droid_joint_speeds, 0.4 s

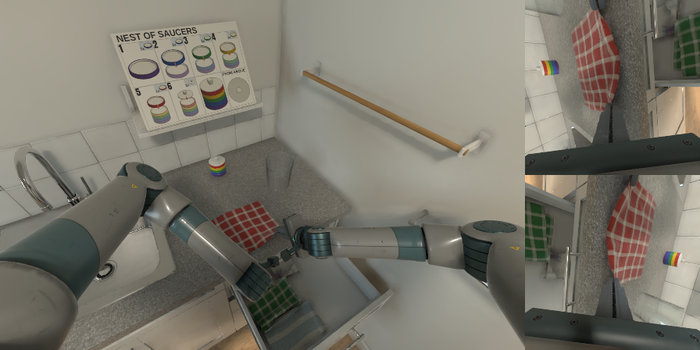R joints 65 23 -108 96 13 -41 -16, 643 39 941, 55 46 -70, 54 45 71, 3. L joints 70 19 -126 115 30 -105 65, 513 197 941, 55 46 -69, -53 -45 -72, 3. Torso joints 940. Base. Head 10 42. Camera 139 14 1671, 73 13 -67, 17 -99 0

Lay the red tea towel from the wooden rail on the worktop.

[-0.03, 0.02, 0.01, 0.01, -0.06, 0.02, 0.00, 1.00, -0.02, -0.02, -0.01, -0.01, 0.00, -0.01, 0.01, 1.00, 0.000, 0.000, 0.000, 0.000, 0.00, 0.00]
